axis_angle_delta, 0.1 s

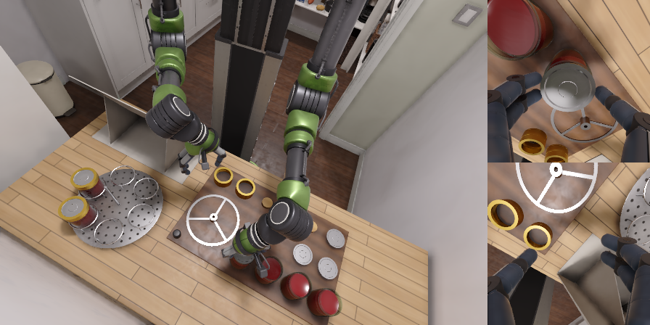R 349 -12 190, 0 0 -100, 53 -85 0, 77, tips 0 -48 146, 12 47 146, -12 47 147. L 534 185 114, 0 1 -100, 51 -86 -1, 64, tips 0 41 145, 12 -40 146, -12 -40 146. Base. Camera 703 122 800, -56 -2 -83, -26 95 15

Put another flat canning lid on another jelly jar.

right thumb: 0.0 0.0 0.0; index: 0.0 0.0 0.0; middle: 0.0 0.0 0.0
left position: -1.5 -0.2 1.7; gripper: 7.3; thumb: 0.0 0.5 0.0; index: 0.0 -0.5 0.0; middle: 0.0 -0.5 0.0
base: 0.0 0.0 0.0
